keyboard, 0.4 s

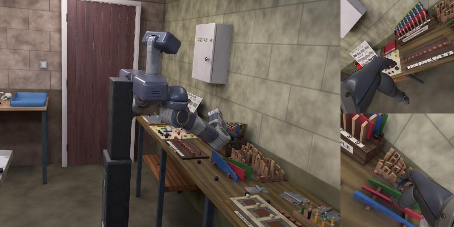R 389 577 1788, 2 100 3, 94 -3 35, 25, tips 15 27 124, 23 67 125, 6 66 125, -10 40 66, -21 39 59. L -96 420 2099, -1 100 0, -83 -1 -56, 96, tips 15 12 123, 21 -106 124, 4 -106 125, -13 -107 122, -28 -104 102. Base. Camera 710, 2 22 98, 100 -7 0

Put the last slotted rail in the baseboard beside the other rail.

R> a1 w1 x1 L> a1 w1 B 4 -12 -0.1
